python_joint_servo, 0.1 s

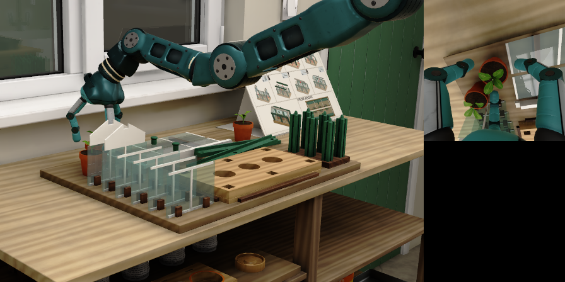R joints 16 56 44 27 -62 136, 721 -134 980, 13 -2 -99, -92 -37 -12, 79, tips 0 -48 153, 41 24 153, -41 24 153. Torso joints 714. Base. Camera -54 1202 1380, 34 -91 -25, -94 -35 3
arm.servo_j([0.277, 0.979, 0.774, 0.477, -1.078, 2.378])
arm.gripper.move(0.079)
arm.move_thumb(0.000, -0.048, 0.153)
arm.move_index(0.041, 0.024, 0.153)
arm.move_middle(-0.041, 0.024, 0.153)
torso.move(0.714)
base.move(0.000, 0.000, 0.000)

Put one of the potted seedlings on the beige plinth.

arm.servo_j([0.278, 0.987, 0.710, 0.494, -1.026, 2.346])
arm.move_thumb(0.000, -0.049, 0.153)
arm.move_index(0.042, 0.024, 0.153)
arm.move_middle(-0.042, 0.024, 0.153)
